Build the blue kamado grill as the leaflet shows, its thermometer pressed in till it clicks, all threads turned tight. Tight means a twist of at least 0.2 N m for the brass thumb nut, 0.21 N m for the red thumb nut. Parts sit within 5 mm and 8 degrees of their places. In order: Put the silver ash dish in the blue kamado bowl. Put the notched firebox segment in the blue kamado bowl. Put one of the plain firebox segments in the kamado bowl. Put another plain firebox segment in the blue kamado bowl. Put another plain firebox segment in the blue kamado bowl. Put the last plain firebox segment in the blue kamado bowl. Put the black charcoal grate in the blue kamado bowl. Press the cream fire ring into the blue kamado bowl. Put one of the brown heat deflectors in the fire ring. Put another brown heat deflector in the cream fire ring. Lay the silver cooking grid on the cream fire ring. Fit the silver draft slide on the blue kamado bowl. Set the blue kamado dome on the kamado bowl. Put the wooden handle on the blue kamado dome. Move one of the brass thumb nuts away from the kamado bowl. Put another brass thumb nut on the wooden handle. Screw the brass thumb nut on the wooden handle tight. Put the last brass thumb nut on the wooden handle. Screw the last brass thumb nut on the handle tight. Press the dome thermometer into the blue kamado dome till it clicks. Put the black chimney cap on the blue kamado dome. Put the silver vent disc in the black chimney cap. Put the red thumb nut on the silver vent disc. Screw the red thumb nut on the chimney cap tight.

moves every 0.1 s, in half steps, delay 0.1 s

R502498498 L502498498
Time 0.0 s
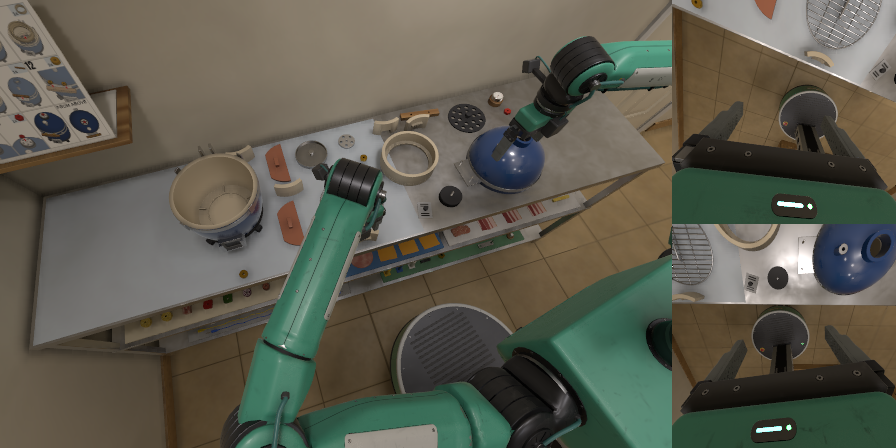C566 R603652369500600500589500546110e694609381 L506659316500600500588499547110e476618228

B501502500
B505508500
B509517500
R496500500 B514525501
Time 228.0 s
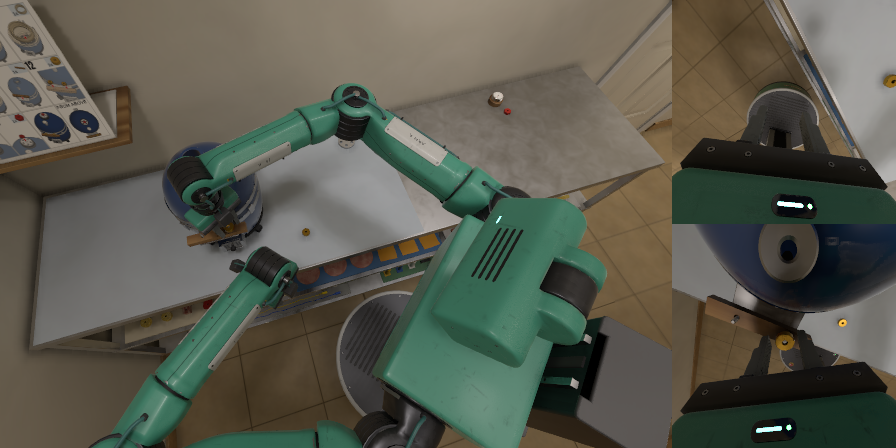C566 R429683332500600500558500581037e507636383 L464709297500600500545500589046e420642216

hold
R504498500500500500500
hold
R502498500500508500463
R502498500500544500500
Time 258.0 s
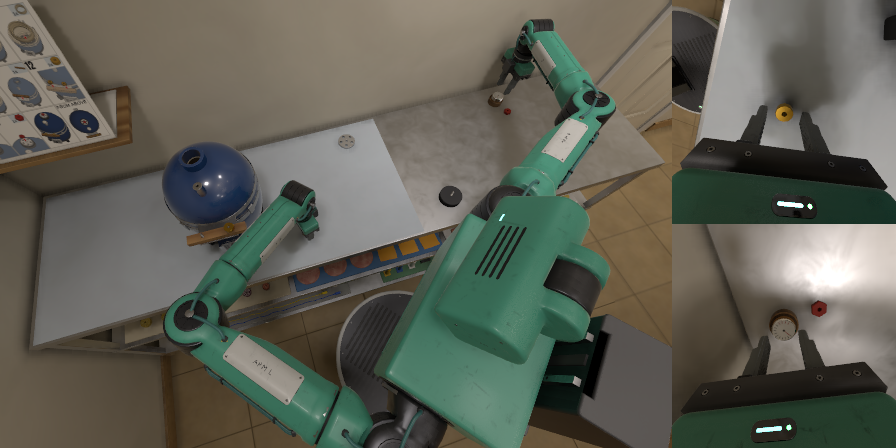C566 R653719490500600500529500404040e655655397 L474732351500600500445500583046e432655269

L500508498
hold
hold
hold
L502498496500500500460
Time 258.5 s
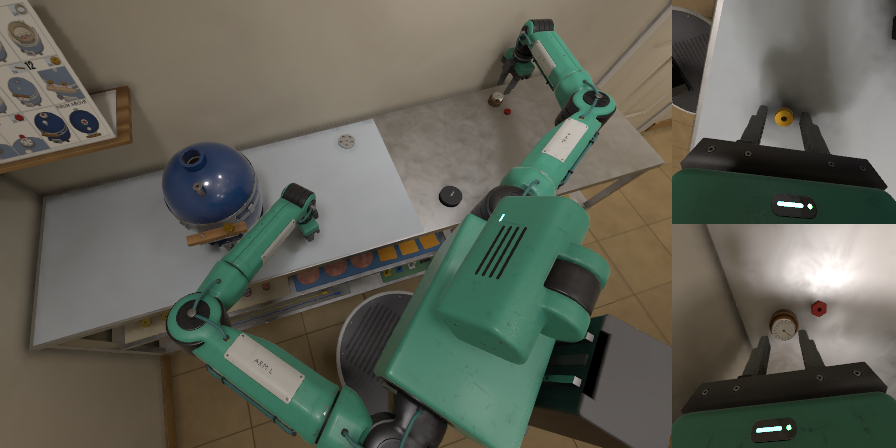C566 R654719490500600500529500404040e655655397 L473735351500600500445500583046e432657269

L502498496500500500460
L500498498500500500464
hold
L500490498
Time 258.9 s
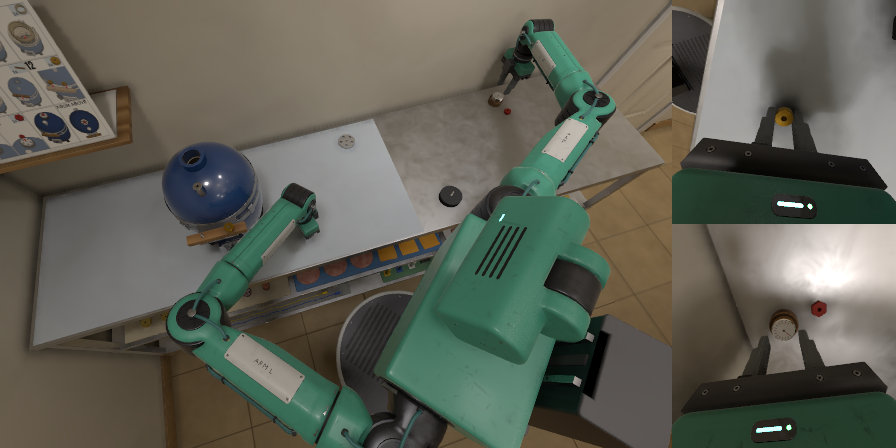C566 R654719490500600500529500404040e655655397 L473735351500600500445500583023e432657269

L498476496500496500500
L492454494500482502500
L486434492500460502500
L480422490500446500500
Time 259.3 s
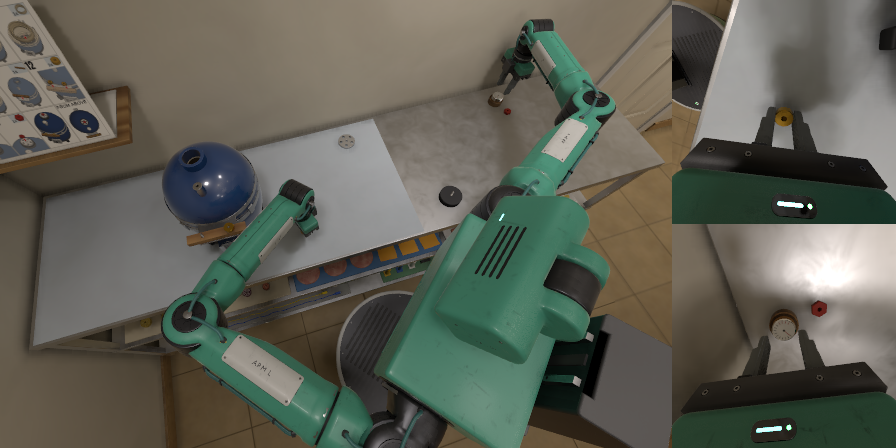C566 R653719490500600500529500404040e655655397 L472728350500600500437500578023e432654268

L476418488500440500500
L476418486500440500500
L478418486502440500500e496446480
L478418486502438500500e498450482
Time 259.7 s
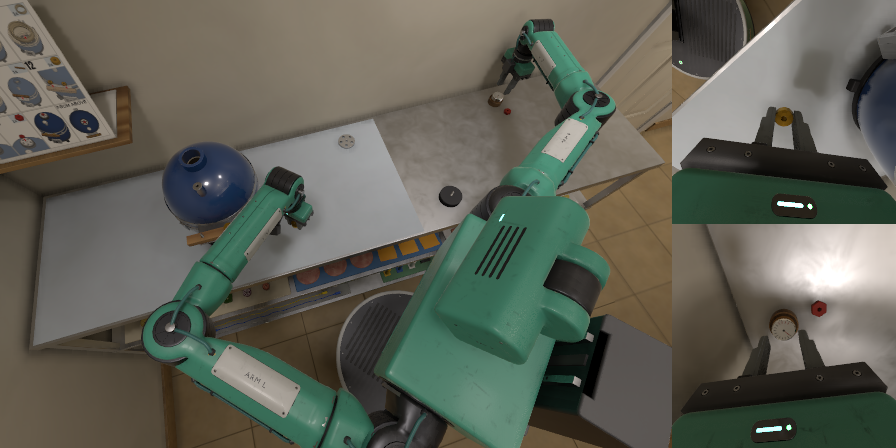C566 R653719490500600500529500404040e655655397 L467711348500600500410500543023e430645264

L476416488500438500500e500454484
L474420488500440500500e502456486
L476426486500442500500e502458484
L476432486500444500500e502462482
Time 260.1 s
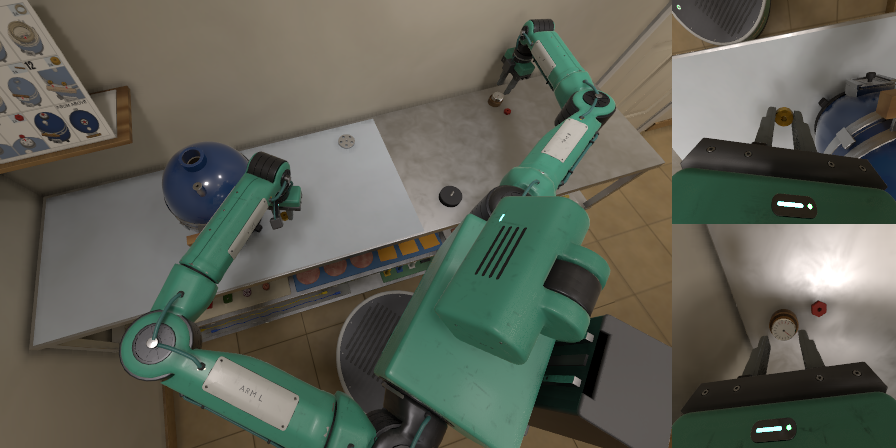C566 R653719490500600500529500404040e655655397 L462694346500600500400500499023e429634259

L474436484500446500500e504462484
L470440484500446500500
L462444481500442500500
L450452477500436500500
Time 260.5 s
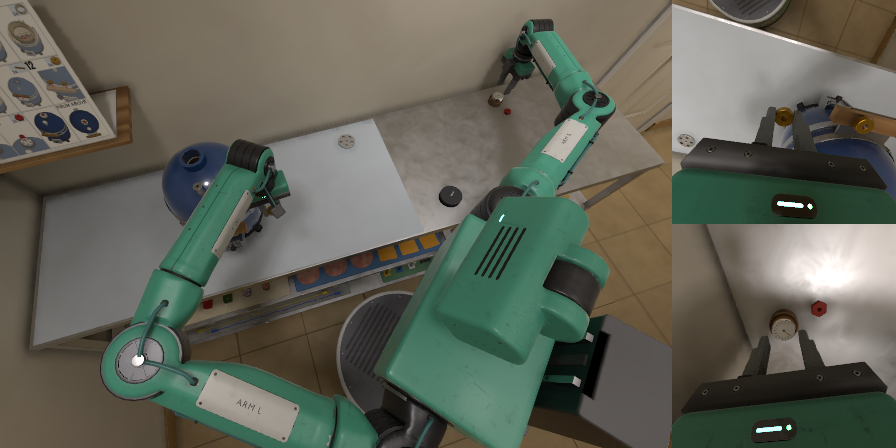C566 R654719490500600500529500404040e655655397 L456681344500600500409500458023e429626254

L438462471500432500500
L430476467498432500500
L428490467498436502500
L426502467500440502500
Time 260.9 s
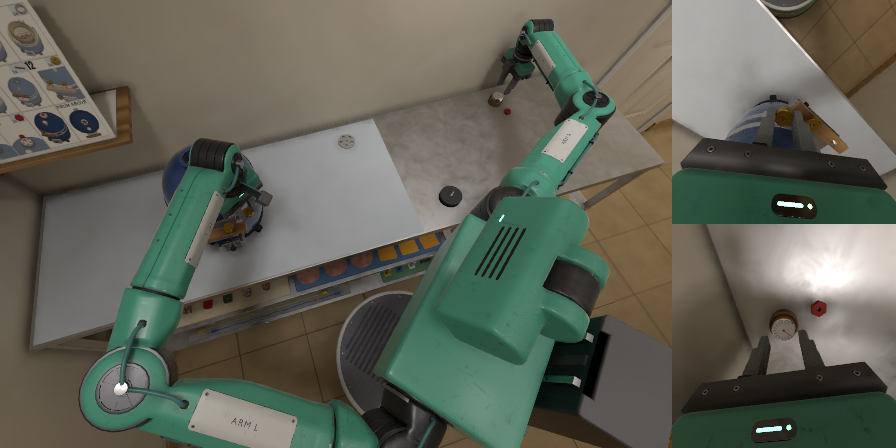C566 R653719490500600500529500404040e655655397 L442674338500600500440500420023e428621246

L424508465500440502500
L422510463500438500500
L424512465500438500500e494500472
L436512471500448502500
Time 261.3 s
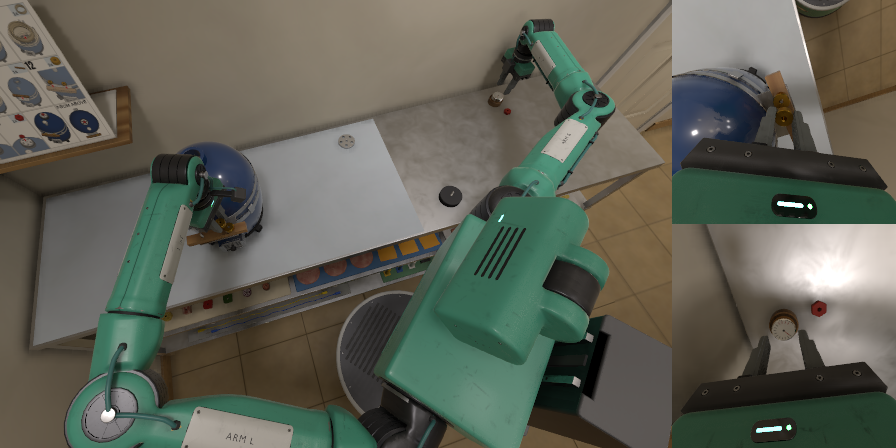C566 R653719490500600500529500404040e655655397 L425676331500600500482500402023e426622238

L456508479500464502500
L476504486500480500500
L492500494500492500500
hold
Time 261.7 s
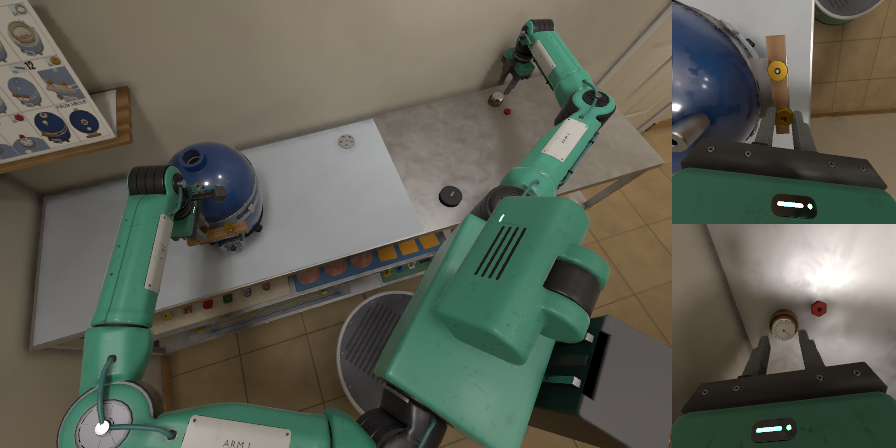C566 R653719490500600500529500404040e655655397 L416678328500600500506500400023e425622234

L502498498
hold
L494500496
L482504498
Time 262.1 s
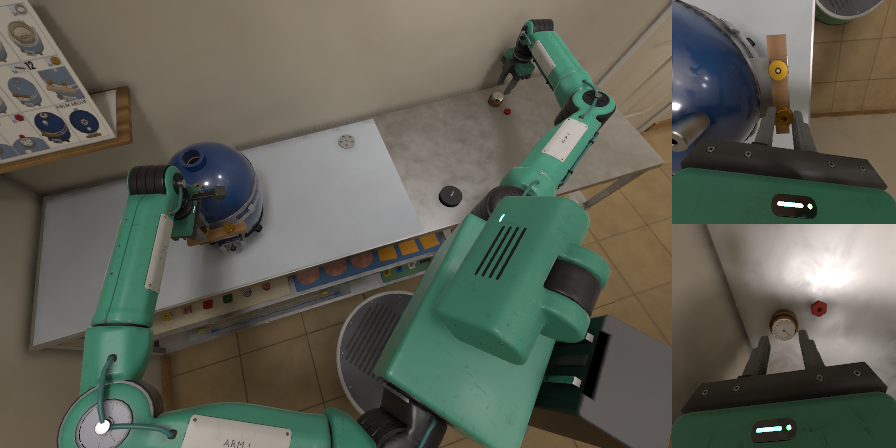C566 R653719490500600500529500404040e655655397 L416678328500600500506500400023e425622234

L480508498
L488510498
L496506498
hold
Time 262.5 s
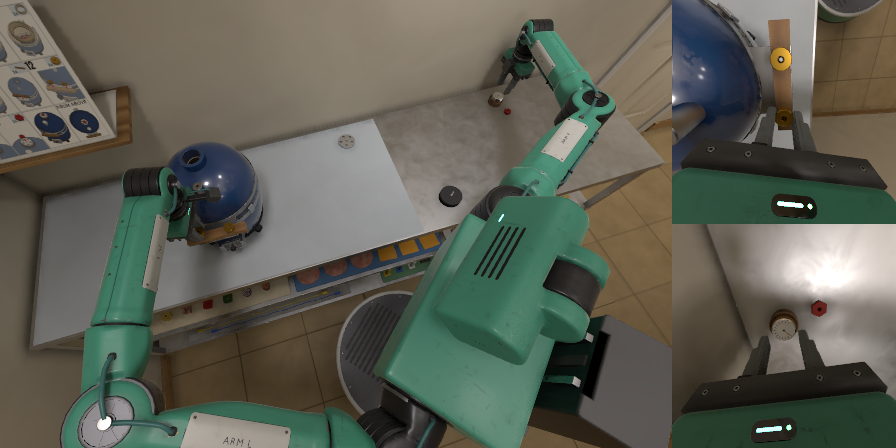C566 R653719490500600500529500404040e655655397 L413680328500600500506500400023e425623235

L502498498502500502500
hold
L500498496500500500500
L500498496500522500500
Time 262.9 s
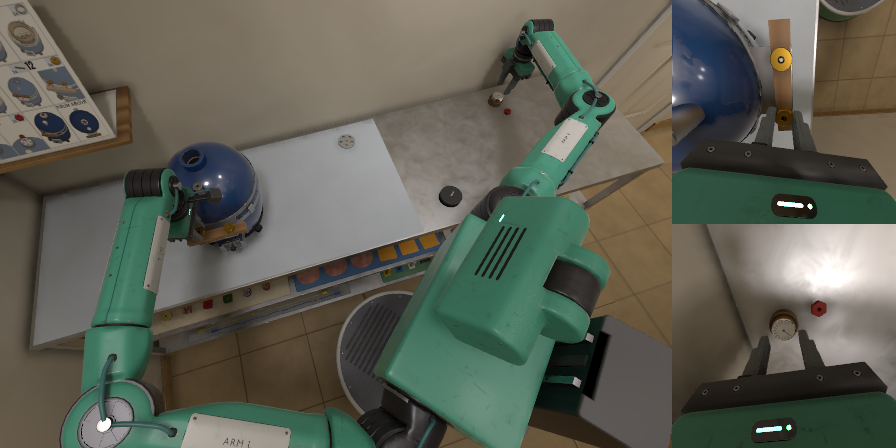C566 R654719490500600500529500404040e655655397 L413680328499600501506501400023e425623234

L500502496500560500500
L500504496500586500500
L500504498500594500500
L502504498500596500500
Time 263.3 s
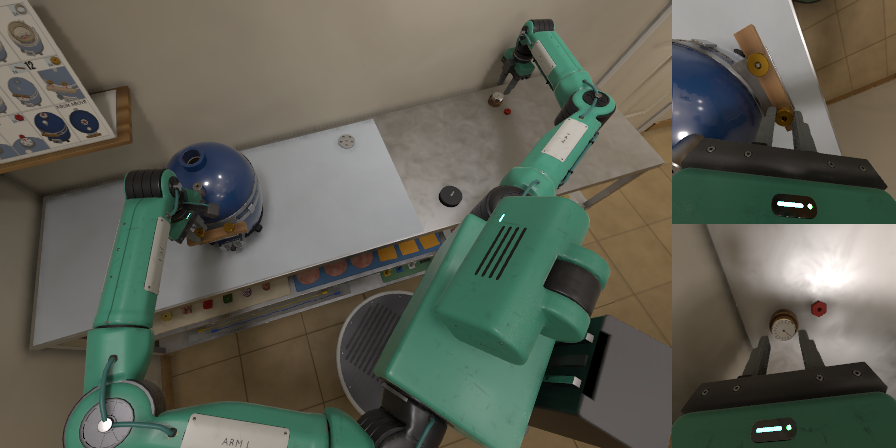C566 R654719490500600500529500404040e655655397 L413681328499600500460500408023e424626234

L500504496500596500500
L500504496500596498500
L500504496500596500500
L500504496500596500500
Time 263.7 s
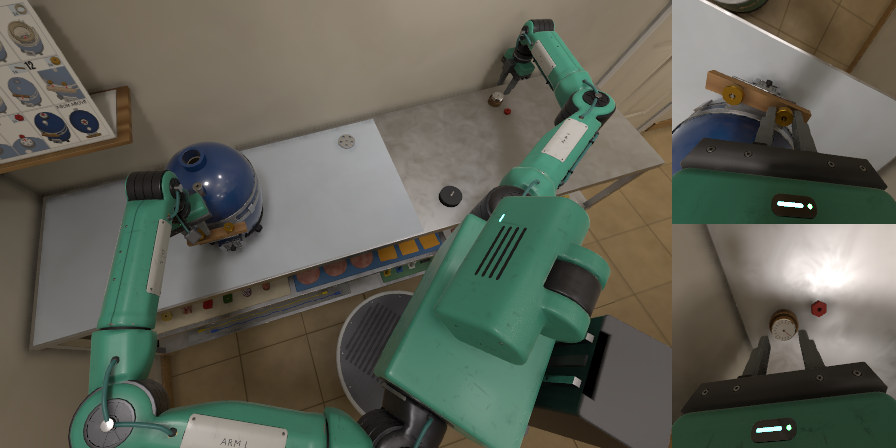C566 R654719490500600500529500404040e655655397 L413682328500600500410500457023e423630234

L500506496500596500500
L500504496500596500500
L500504496500596500500
L500504496500596500500
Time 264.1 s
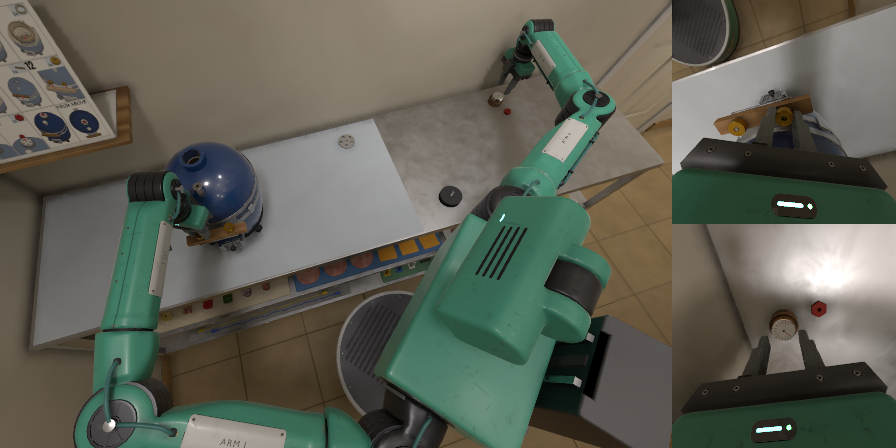C566 R654719490500600500529500404040e655655397 L413682328499600501403499526023e422633234

L498504496498596500500
L498504496498596500500
L498504496500596500500
L498504496500596498500
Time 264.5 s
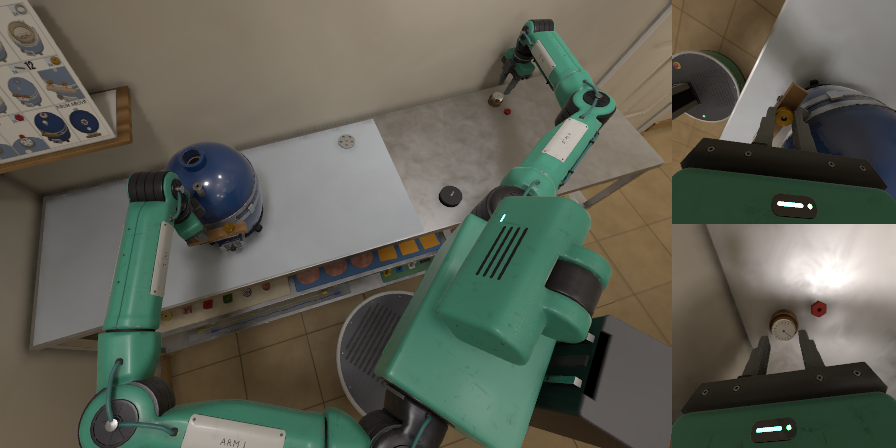C566 R654719490500600500529500404040e655655397 L413682328499600500444499583023e422635234

L498504496500596500500
L498504496500596500500
L498504496498596500500
L498504496498596500500
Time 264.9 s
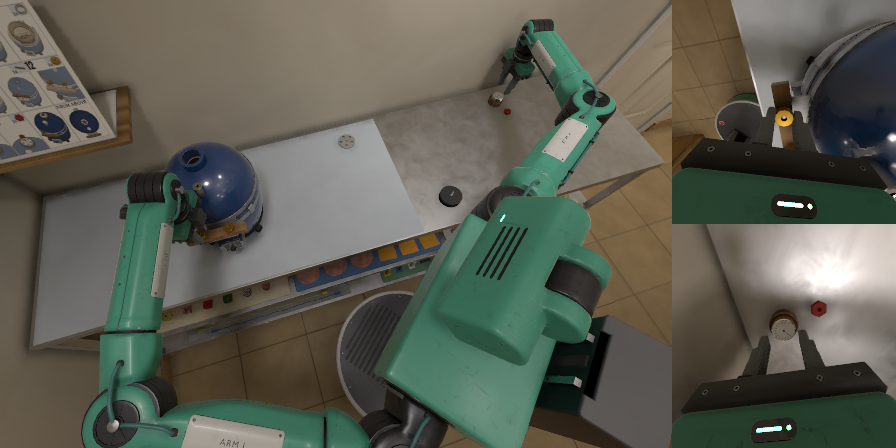C566 R654719490500600500529500404040e655655397 L413682328499600501512499599023e421637234

L498504496498596500500
L498504496498596500500
L498504496498596500500
L498504496498582500500
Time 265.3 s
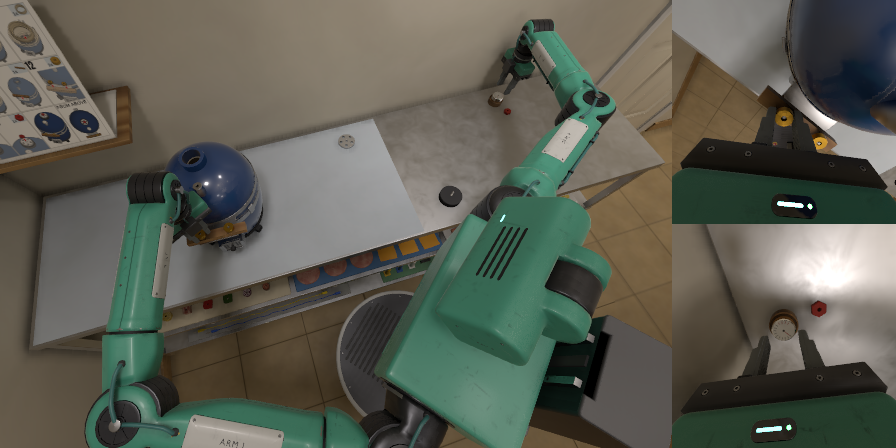C566 R654719490500600500529500404040e655655397 L413682328499600501574500567023e421639234

L498504498500546500500
hold
hold
L498500498500456500514
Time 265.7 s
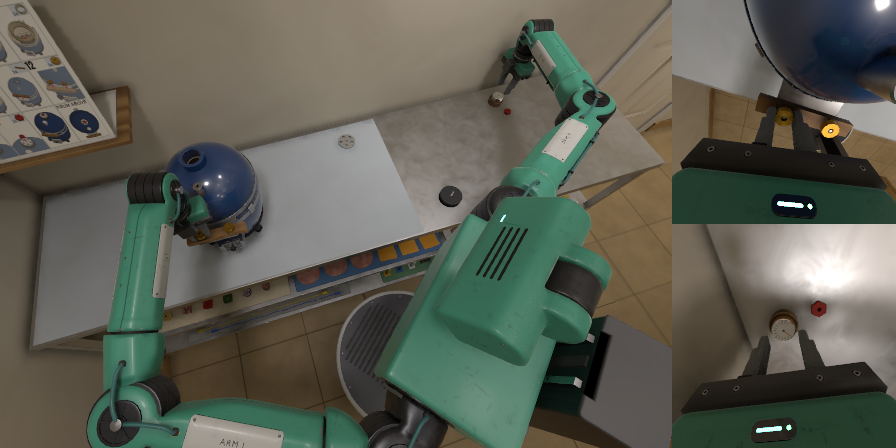C566 R654719490500600500529500404040e655655397 L413682328500600501591500542023e421640235

L498502498500412500500
L498500498500394502500
L500496496500392502500
L500494496500394500500
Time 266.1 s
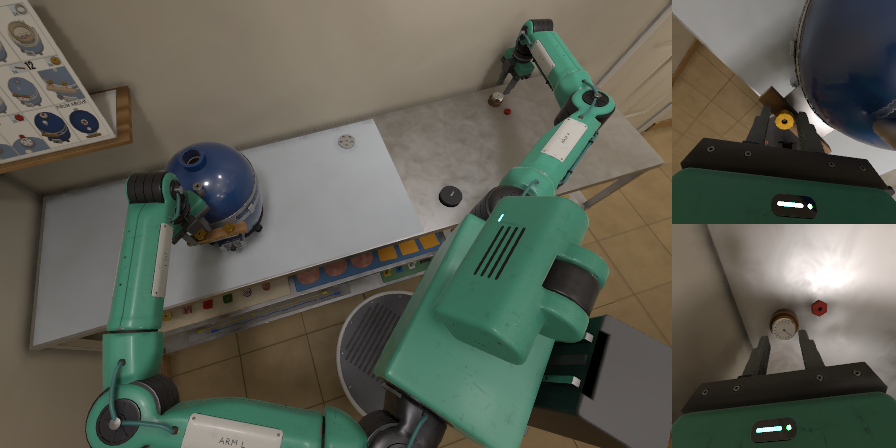C566 R653719490500600500529500404040e655655397 L413683328499600500550500587037e421640235

L500496496500394500500
L500498498500394502500e502490506
L500498498502394502500
L502498498502394500500
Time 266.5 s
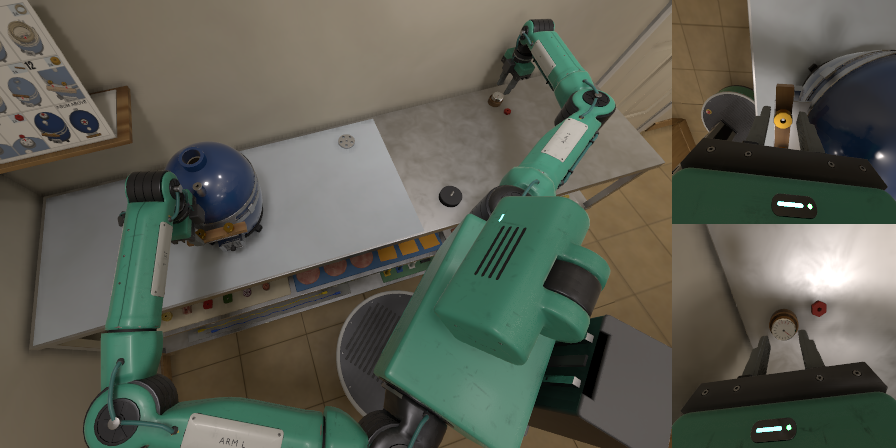C566 R653719490500600500529500404040e655655397 L413682328499600500474500597037e421638235

L502498496502394500500e502490504
L500498498500394500500
L500498498500394500500
L502498498500394500500
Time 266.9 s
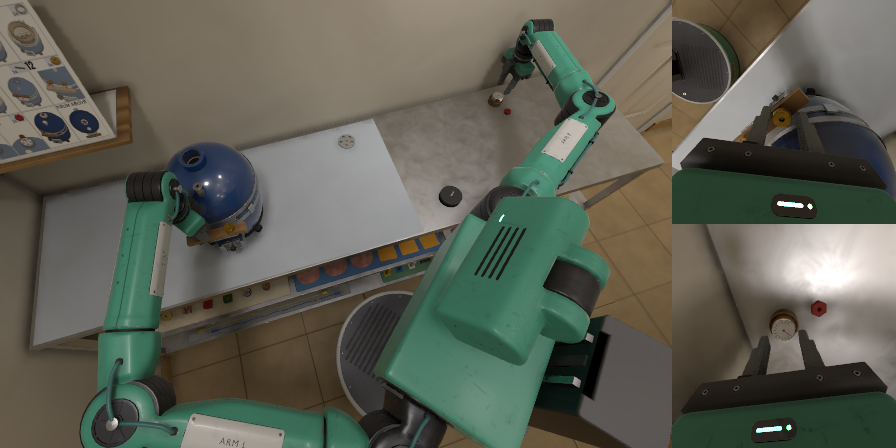C566 R653719490500600500529500404040e655655397 L413682328500600500413500550037e422636235

L502498496500394502500
L502498496500394502500e502490504
L500500496502394500500
L500498498502394500500
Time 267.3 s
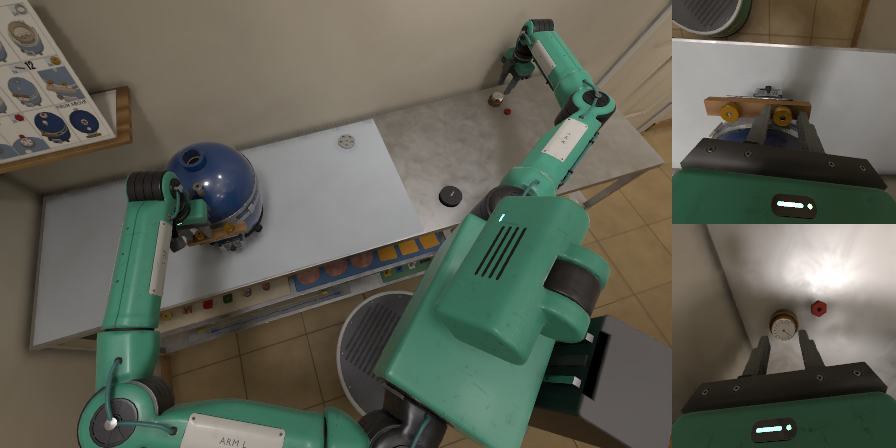C566 R654719490500600500529500404040e655655397 L413682328499600500404499474037e422635235

L500498498500394502500e504486504
L500498498500394502500
L502498496500394500500
L502498496500394500500
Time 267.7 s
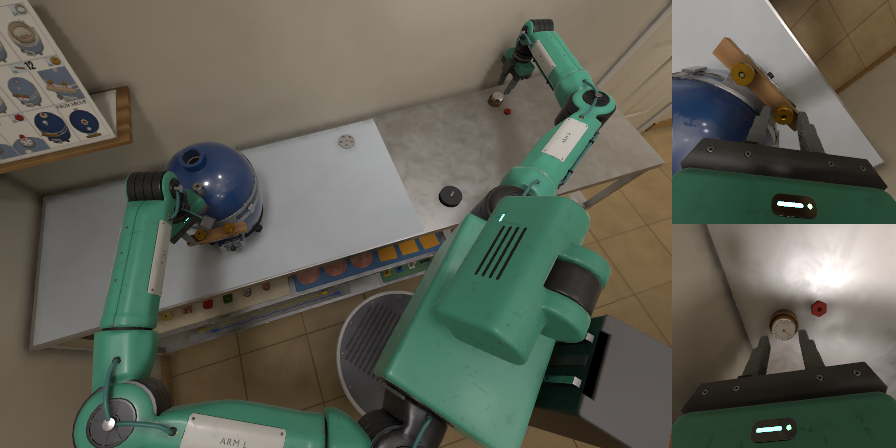C566 R654719490500600500529500404040e655655397 L413682328499600500451500413037e422632234

L500498498500394500500
L500498498502394502500e504486504
L502498498500394502500
L502498496500394500500
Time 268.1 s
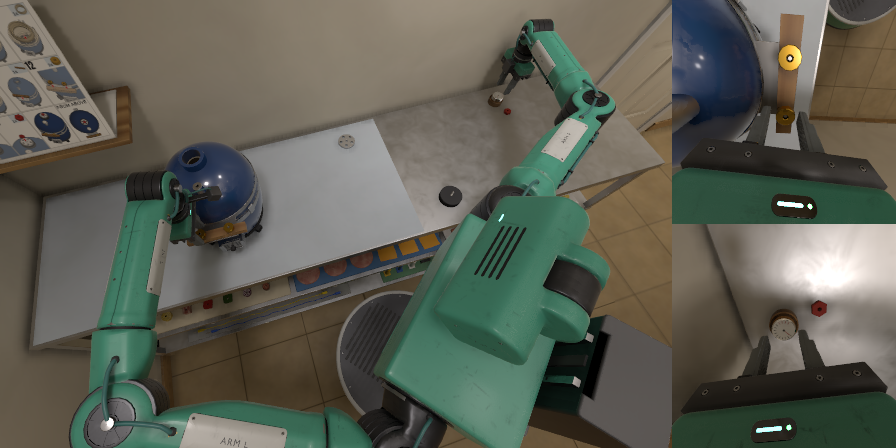C566 R653719490500600500529500404040e655655397 L412682328499600500527501404037e423630234

L500498498502400500500
L500498496500438500500
L502498496500478500500
hold
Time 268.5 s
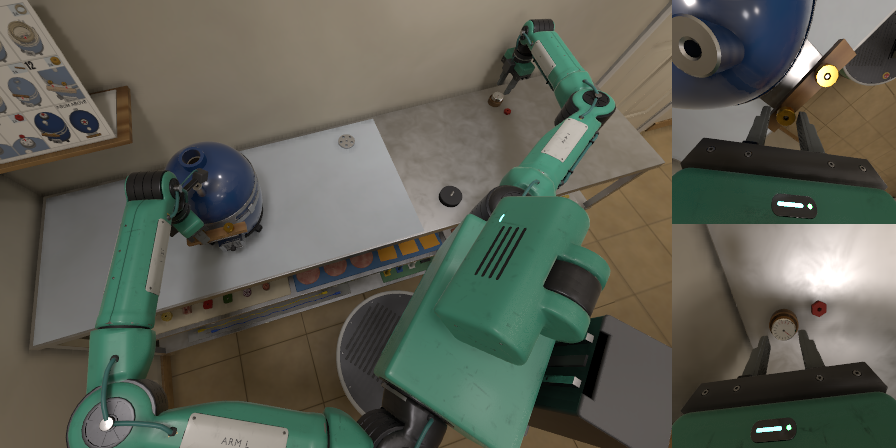C566 R653719490500600500529500404040e655655397 L413682328499600500575501434037e423628234

hold
L500498498500544500463e500502508
L500500498500588500500
L500500496500606500500
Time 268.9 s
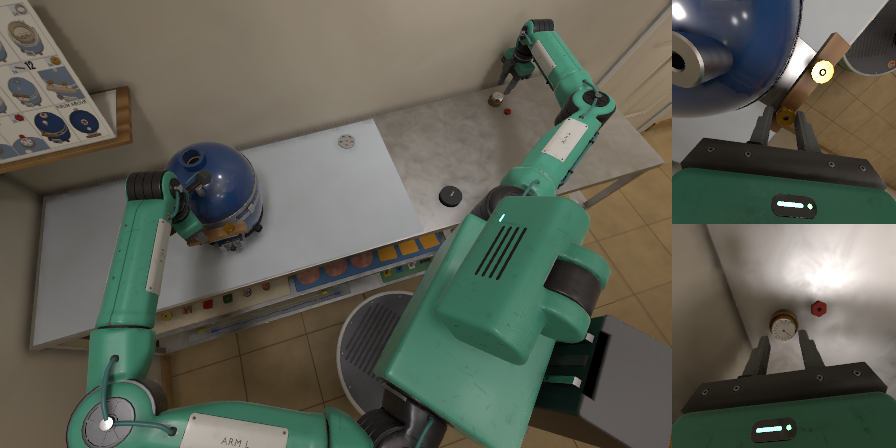C566 R654719490500600500529500404040e655655397 L413682328499600500559500419025e423628234

L500500498500608500500
L500500498500608500500
L500498496500606498500
L500498496500606498500
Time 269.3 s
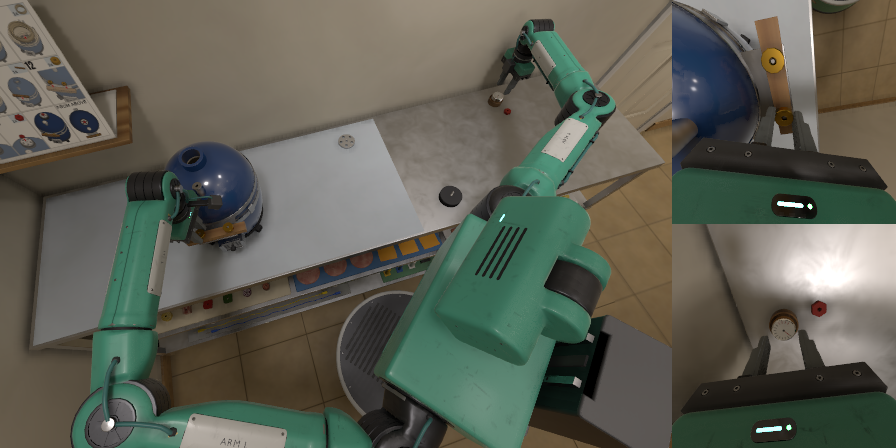C566 R653719490500600500529500404040e655655397 L413682328499600500484500401024e423631234

L500498496500608500500
L500498496500608500500e500506506
L500498496500606500500
L500498496500606500500
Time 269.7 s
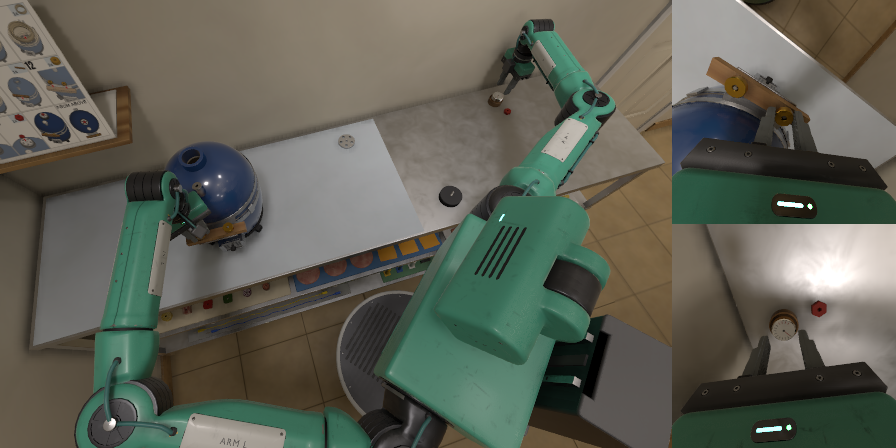C566 R654719490500600500529500404040e655655397 L413682328500600500418500442024e422633234

L500498496500608500500
L500498496500608500500
L498498496500606500500
L498498496500606500500
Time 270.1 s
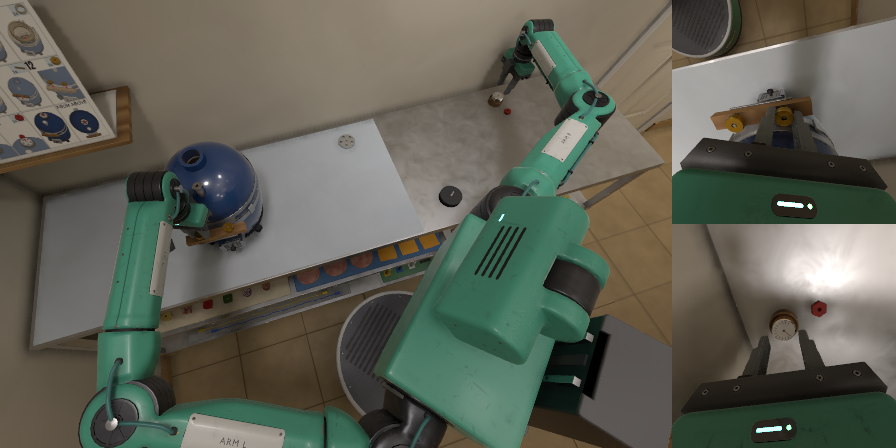C566 R654719490500600500529500404040e655655397 L413682328499600500402499518024e422636234

L498498496500608500500
L498498496500608500500e500502506
L498498496500606500500
L500498496500606500500
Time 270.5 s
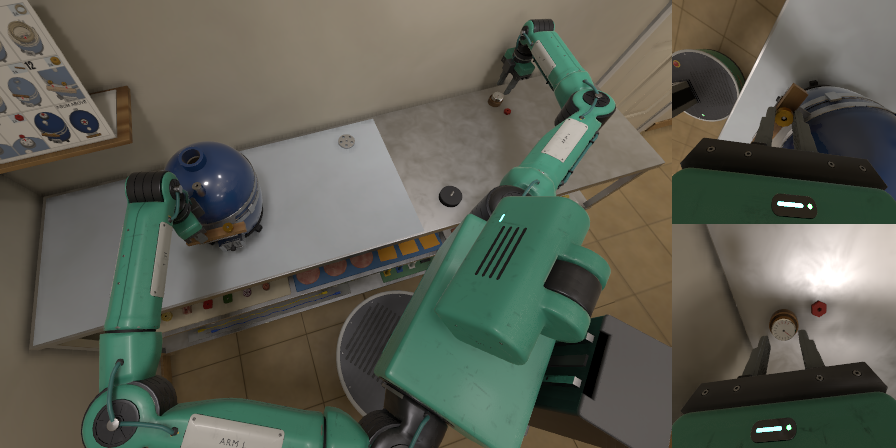C566 R654719490500600500529500404040e655655397 L413682328499600501444499583023e421637234

L500498496500608500500
L500498496500608500500
L500498496498608500500
L500498496498606500500
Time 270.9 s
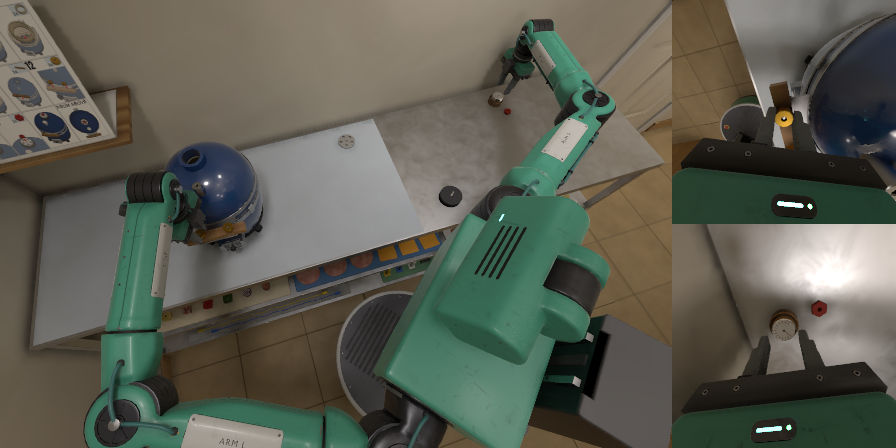C566 R653719490500600500529500404040e655655397 L413682328499600501510499599023e421639234

L500498496498606500500
L500498496498608500500
L500498496498600500500
L500498496498562500500
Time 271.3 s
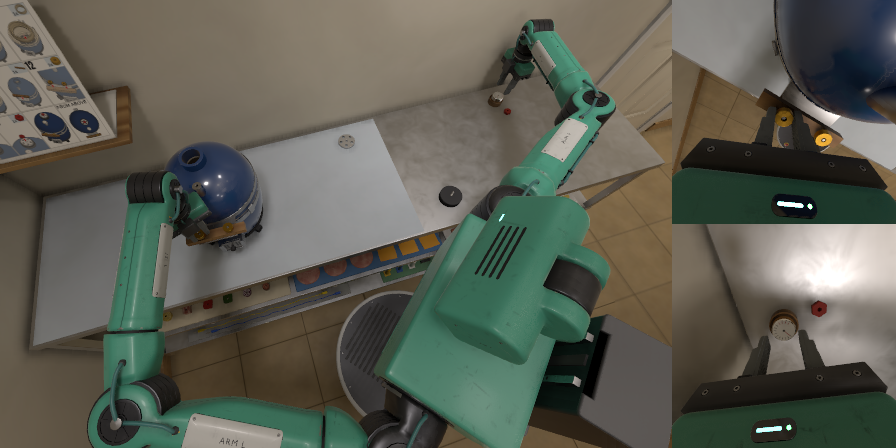C566 R654719490500600500529500404040e655655397 L413682328499600501584500555023e421641235

L500498494498524500500
hold
hold
L500498494500456500514e502488502
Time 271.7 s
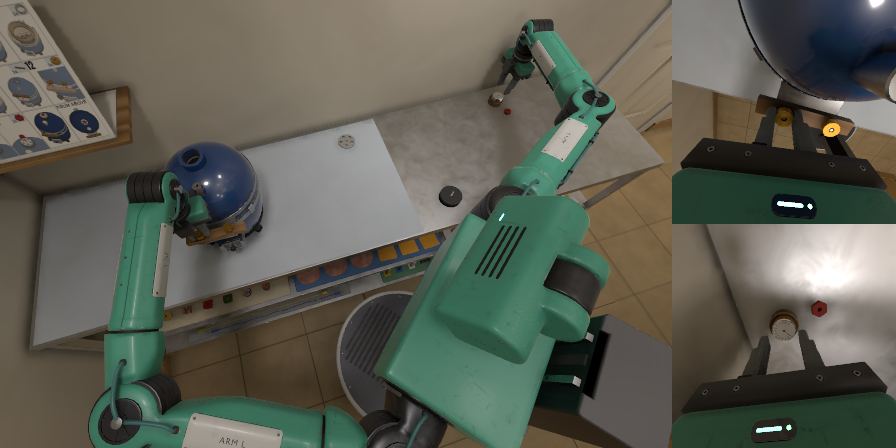C566 R654719490500600500529500404040e655655397 L413682328499600501593500538023e421641235

L500498494500412500500
L500498496500394500500
L500500498500394500500
L502500498500394500500
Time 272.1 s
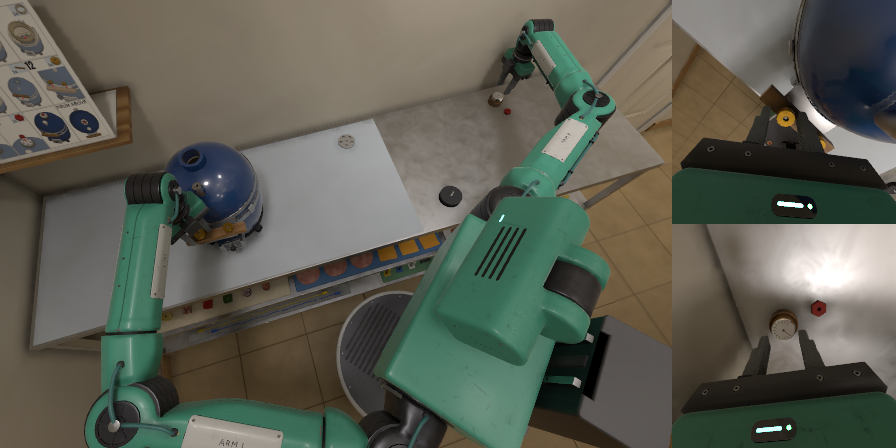C566 R653719490500600500529500404040e655655397 L412682328500600501554500584037e421639234

L502498496500394500500
L502498496500394502500
L500498496500394502500
L500500498500394500500
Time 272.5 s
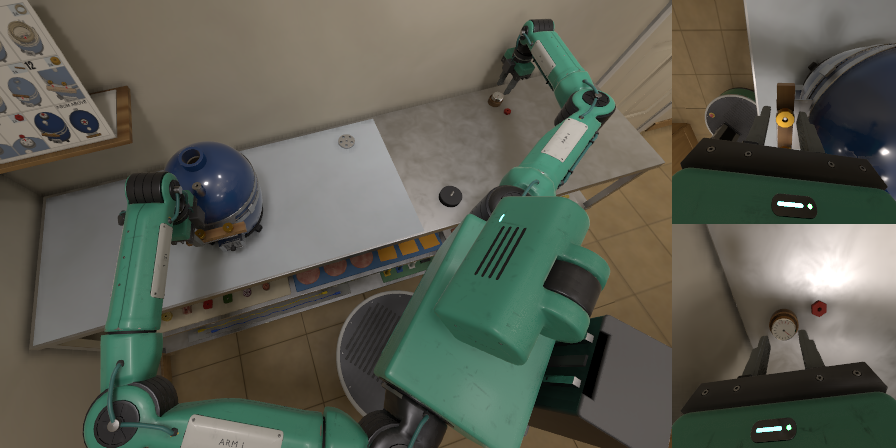C566 R653719490500600500529500404040e655655397 L413682328499600500479500598037e421639234

L500498498502394500500e502488504
L502498498502396500500
L502498496500396500500
L500498496500394500500
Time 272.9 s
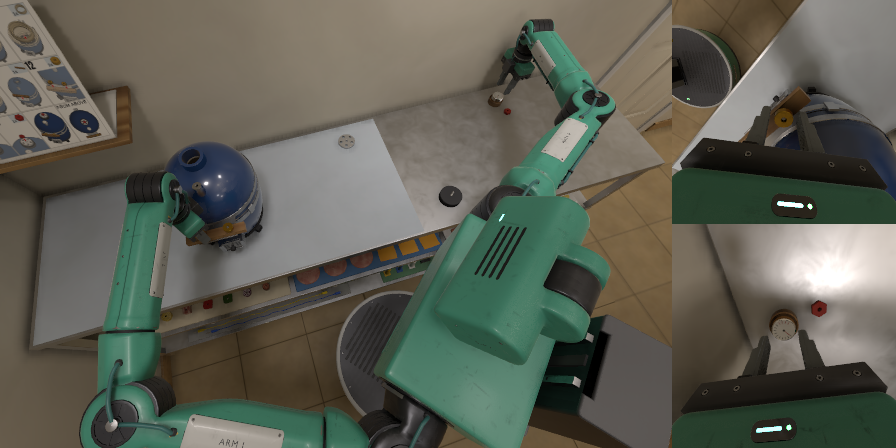C566 R654719490500600500529500404040e655655397 L413682328500600500416499555037e421637234

L500498498500394502500
L502498498500394502500
L502498498502394500500e504484502
L502498496502394500500
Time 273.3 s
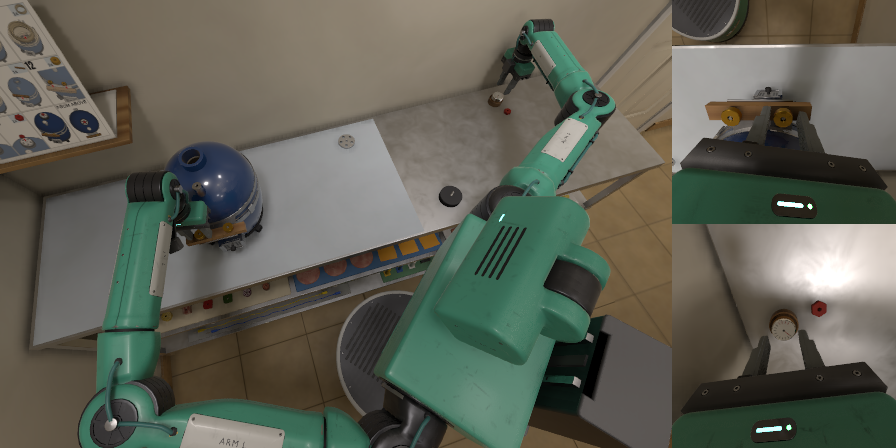C566 R653719490500600500529500404040e655655397 L413682328499600500402499479037e422635234

L500498496500394502500
L500498498500396500500
L500498498500396500500
L500498498500394500500
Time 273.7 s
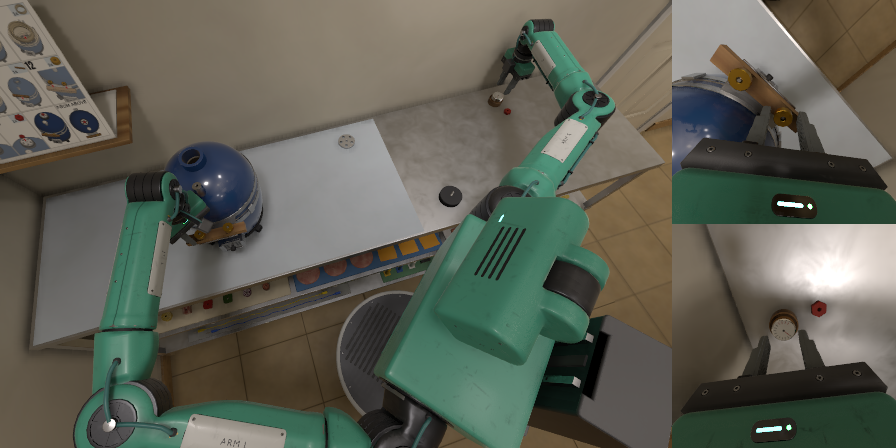C566 R654719490500600500529500404040e655655397 L413682328500600500445500416037e422632234

L502498498500394502500
L502498498500394502500
L502498496500394500500
L502498496502394500500e504482504
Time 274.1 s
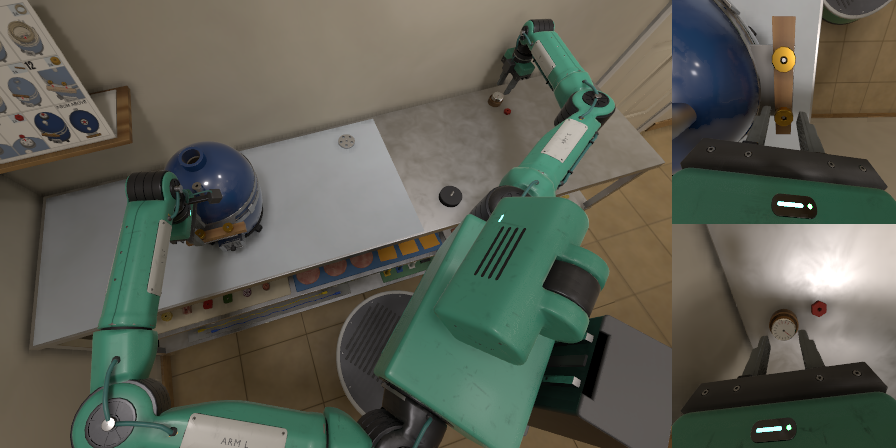C566 R654719490500600500529500404040e655655397 L413682328499600500521500402037e423630234

L500498498502402502500
L500498498500438500500
hold
hold
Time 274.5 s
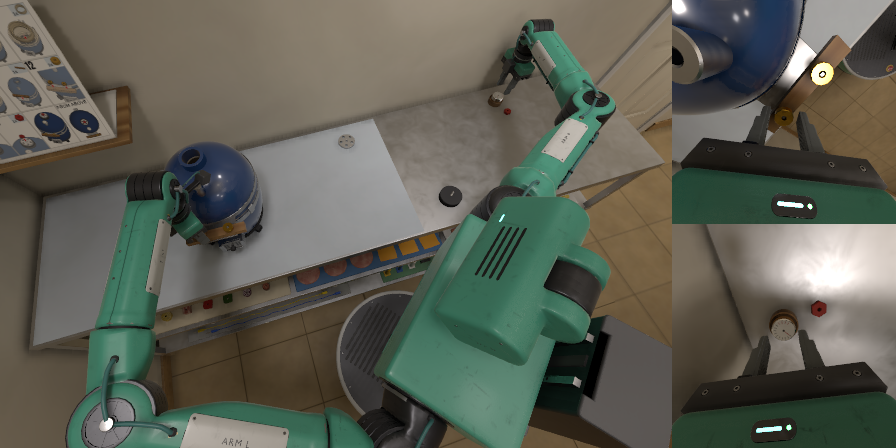C566 R654719490500600500529500404040e655655397 L413682328500600500570500429037e423627234

hold
L502498496500544500463
L502498496500588500500
L500498496500606500500
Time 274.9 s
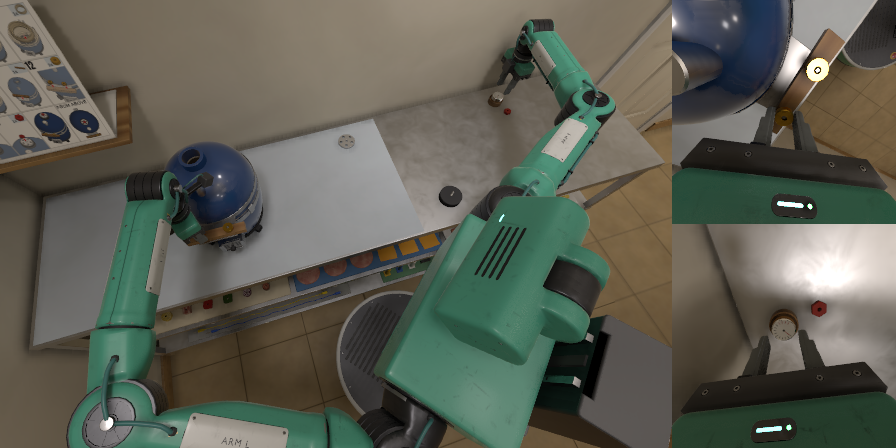C566 R653719490500600500529500404040e655655397 L413682328500600500553500415025e423628234

L502498496500608500500
L502498496500608500500
L502498496500608500500
L502498494500606498500
